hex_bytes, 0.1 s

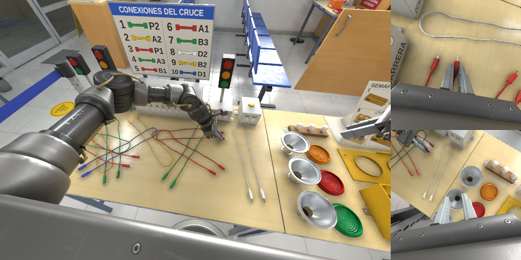R 432 319 251, -25 91 34, 81 0 59, 26. L 122 588 425, 54 84 -6, -11 0 -99, 12. Base. Camera 616, 0 78 62, 100 0 0

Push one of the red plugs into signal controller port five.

800800800800800800C3A83F7ED70E83A8027AEFFF800800800
